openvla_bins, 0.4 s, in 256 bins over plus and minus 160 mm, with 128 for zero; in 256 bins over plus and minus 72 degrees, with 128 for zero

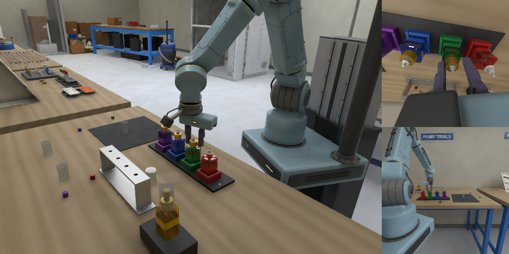R -3 37 801, -1 92 40, 86 21 -46, 31. Base. Camera 448, 2 -92 -40

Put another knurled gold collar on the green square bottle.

125 131 122 130 61 98 111 128 128 128
